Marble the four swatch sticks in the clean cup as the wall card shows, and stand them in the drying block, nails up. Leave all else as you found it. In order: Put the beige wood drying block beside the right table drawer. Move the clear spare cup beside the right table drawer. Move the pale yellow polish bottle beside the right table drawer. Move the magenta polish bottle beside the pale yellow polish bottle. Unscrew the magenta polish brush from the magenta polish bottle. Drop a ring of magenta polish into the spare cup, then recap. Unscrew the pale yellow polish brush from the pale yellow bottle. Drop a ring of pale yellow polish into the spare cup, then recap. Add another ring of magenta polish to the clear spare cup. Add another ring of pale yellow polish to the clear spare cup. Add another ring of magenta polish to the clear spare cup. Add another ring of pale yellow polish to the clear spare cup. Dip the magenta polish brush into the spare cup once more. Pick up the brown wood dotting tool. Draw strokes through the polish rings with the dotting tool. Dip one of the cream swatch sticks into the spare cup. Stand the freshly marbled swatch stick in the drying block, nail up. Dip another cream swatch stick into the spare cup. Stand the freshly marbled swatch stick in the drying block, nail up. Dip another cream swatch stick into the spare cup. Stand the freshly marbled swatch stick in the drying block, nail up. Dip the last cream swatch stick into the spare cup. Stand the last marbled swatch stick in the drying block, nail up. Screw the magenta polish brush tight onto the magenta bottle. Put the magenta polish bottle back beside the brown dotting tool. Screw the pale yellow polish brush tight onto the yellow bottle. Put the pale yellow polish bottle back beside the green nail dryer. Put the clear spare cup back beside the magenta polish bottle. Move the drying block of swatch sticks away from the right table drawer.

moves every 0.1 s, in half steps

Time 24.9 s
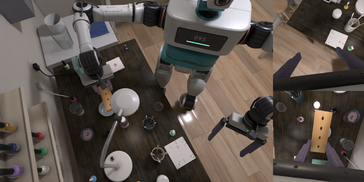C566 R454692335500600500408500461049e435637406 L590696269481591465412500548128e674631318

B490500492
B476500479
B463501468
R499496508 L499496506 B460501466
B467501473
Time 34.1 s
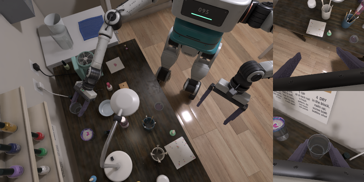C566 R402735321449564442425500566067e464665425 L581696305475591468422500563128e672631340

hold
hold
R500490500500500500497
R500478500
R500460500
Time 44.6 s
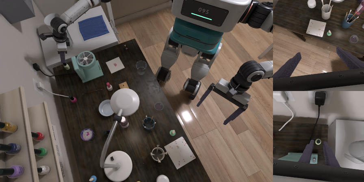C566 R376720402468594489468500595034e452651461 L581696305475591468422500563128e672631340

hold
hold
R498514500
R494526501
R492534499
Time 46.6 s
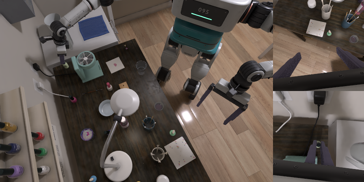C566 R373722401467594489469500595014e452652457 L581696305475591468422500563128e672631340

R512404496502488498500
R519394493504480498500
R527384490504474498500e501452508
R537380487501470496500
R554386483501466496500
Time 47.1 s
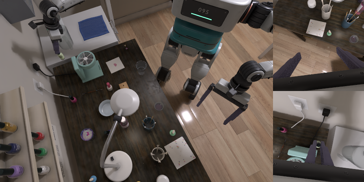C566 R379693399472595485451499587014e452641460 L581696305475592469422500563128e672631340

R571400475503466496500
R593424468504468498500
R610450462502470498500
R620476462500472498500
R626494459499476496500
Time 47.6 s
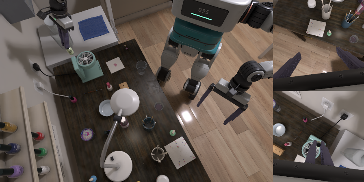C566 R405674390478595479427498569014e452638466 L581696305475592469422500563128e672631340

R628502459499478496500
R628504457499478496500
R630504457499476496500
R630504457500476498500e500492486
R630502457500478498500e501486474
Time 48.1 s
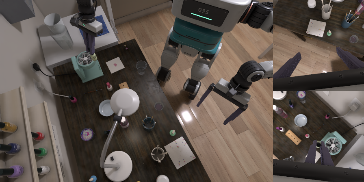C566 R435674381483595475415499553014e452638466 L581696305475592468422500563128e672631340

R630502457499478496500
R630502457499478496500
R628504457498478498500
R626514459498476498500
R622528460498474498500e507492445
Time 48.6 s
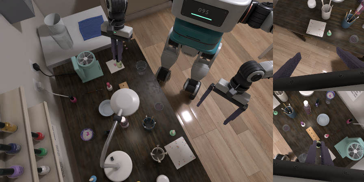C566 R473676369490595471405500532014e453635454 L581696305475591468422500563128e672631340

R608556466498472498500
R591582470498470498500
R568606477498472498500
R546616484496474501500
R535618489496476501500
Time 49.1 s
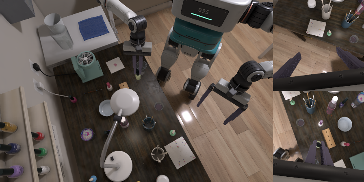C566 R496699361498595468400500507014e454642444 L581696305475592469422500563128e672631340

R527612492496478501500e498542496
R519598493496484501500
R510582497498492500500
R504566499
R500550500
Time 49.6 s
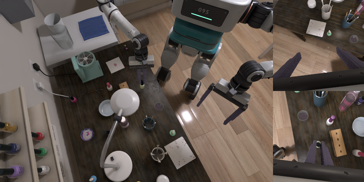C566 R500724360501594466400500495014e454652442 L581696305475591468422500563128e672631340

R500536500
R500524500498498500500
R500512500
R500502500500500500520
hold
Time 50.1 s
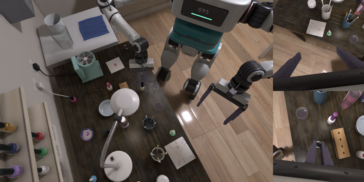C566 R501729360502594465400500494014e455655442 L581696305475591468422500563128e672631340

hold
hold
hold
hold
hold
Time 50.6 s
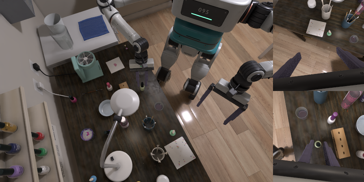C566 R501729360502594466400500495034e455655442 L581696305475591468422500563128e672631340

hold
R499486506
R497470510
R492450517500502500500
R480440519498506500500
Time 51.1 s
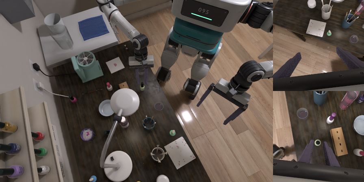C566 R500723362501594466400500495034e454652445 L581696305475591468422500563128e672631340

R444456505494516503500e491474539
R404482490493528505500
R380498479491536505500
R372504476489540506500
R370504477487540508500
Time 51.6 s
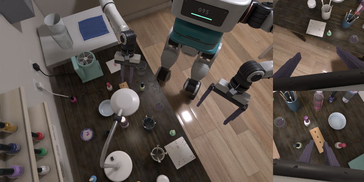C566 R475718359488591460402497521034e452650455 L581696305475591468422500563128e672631340

R370504479487538508500
R370504477487538508500
R372504478487540508500
R372504478487540508500e501502490
R372504478487538508500e502502482
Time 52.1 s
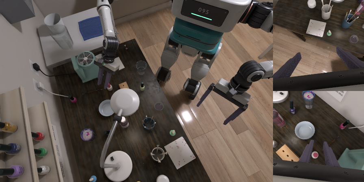C566 R439719354467585458417496556034e452652456 L581696305475591468422500563128e672631340

R372504478487538508500e503504473
R374504478487540508500
R382502479487536508500
R395506481489532506500
R419516482493522505500
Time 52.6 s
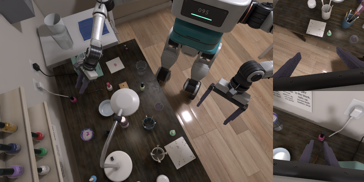C566 R406720348449578463441500581034e454654446 L581696305475591468422500563128e672631340

R445526481497512504500
R468526484
R484522488
R495512493
hold
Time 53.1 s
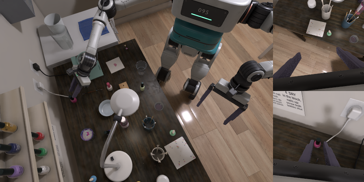C566 R398726345446577465445500584034e456658439 L581696305475591468422500563128e672631340

hold
hold
R500500500
R496506497
R489514491
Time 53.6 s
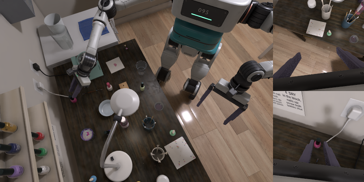C566 R397726345446576465445500584034e456658438 L581696305475591468422500563128e672631340

R486524488
R482528486
R480526486
R485522490
R489514495
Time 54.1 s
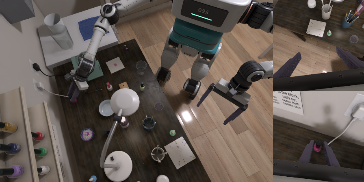C566 R393733342446577465445500584034e459662431 L581696305475591468422500563128e672631340

hold
R498500500500500500477
hold
hold
hold
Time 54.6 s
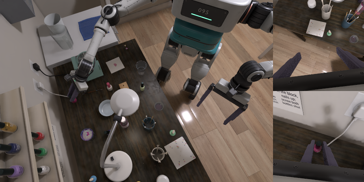C566 R392734341446577465445500584017e460663430 L581696305475591468422500563128e672631340

hold
hold
R500492500500500500493
R500478500
R502456500
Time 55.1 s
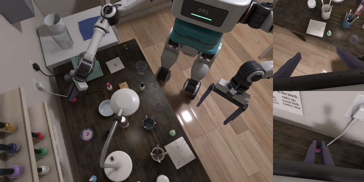C566 R392732341446577465445500584016e459662431 L581696305475591468422500563128e672631340

R506436501500498498500
R529430504506486497500
R562438512513468494500
R593450520519452491500
R613460528521440489500
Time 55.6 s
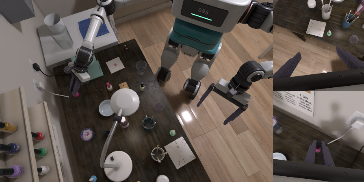C566 R404715344457581461429495570016e454653442 L581696305475591469422500563128e672631340

R625470530521434487500e485470558
R631480529517434488500
R633488529513432488500
R633494531507432489500
R635498533503432490500
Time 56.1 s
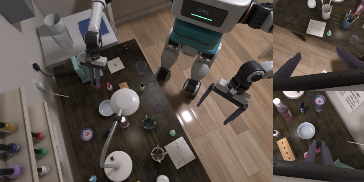C566 R439710352490589456401497515016e452649457 L581696305475592469422500563128e672632340

R635500533501434490500
R635502533499434490500
R633502533499434490500
R634508535496434488500
R634512535494436489500
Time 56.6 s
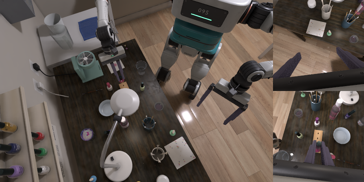C566 R475710361524588459410504456016e452651464 L581696305475591469422500563128e672632340

R632522535491440489500e502510498
R627530534487442490500e501510496
R619536531484448488500e501520496
R611538530484454488500
R588544525487464490500
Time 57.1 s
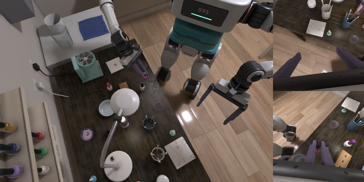C566 R508718370551580468444502417016e452656463 L581696305475592469422500563128e672631340

R559552517491476493500
R531556508496486497500
R510550503
R500540500
R498528500
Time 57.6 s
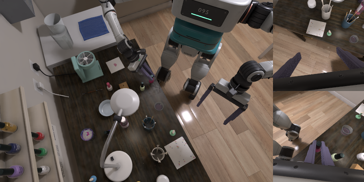C566 R516731373557577471455500411016e453662461 L581696305475591468422500563128e672631340

R498516500
R500506500
R500502500500500500518
hold
hold
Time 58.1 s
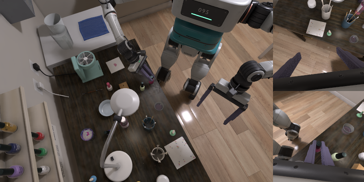C566 R516734373557577471455500411016e453663460 L581696305475591468422500563128e672631340

hold
hold
hold
hold
hold
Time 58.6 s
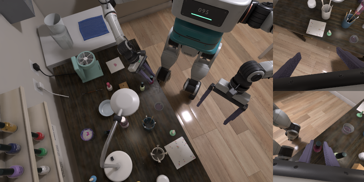C566 R516734373557577471455500411034e453663460 L581696305475591468422500563128e672631340

R493488505 L489508509502510502460
R483476510 L475516523504520503460
R470458514503504506500 L455530544509536505460
R466450517510506515500 L439542560511550509500
R485466508522512531500 L432548567512558513500e482526486
